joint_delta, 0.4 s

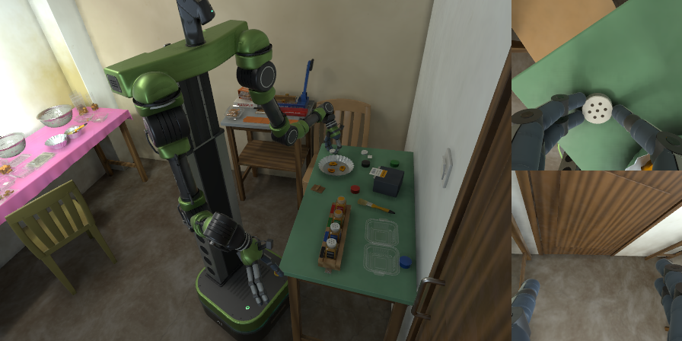R joints 20 0 129 37 -112 51, 524 -299 241, 69 -13 -72, 27 -87 41, 126, tips 0 -75 146, 12 74 147, -12 74 147. L joints 88 17 75 39 -99 80, 169 690 18, 0 1 -100, 96 -27 0, 29, tips 0 26 146, 12 -21 147, -12 -21 147. Torso joints 657. Base. Camera 919 -687 1091, -57 56 -61, 76 64 -11

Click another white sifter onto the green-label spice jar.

R500500500500500500500i500500500m500500500 L499494548503469528485t500496499i500500499m500501499 B500500500
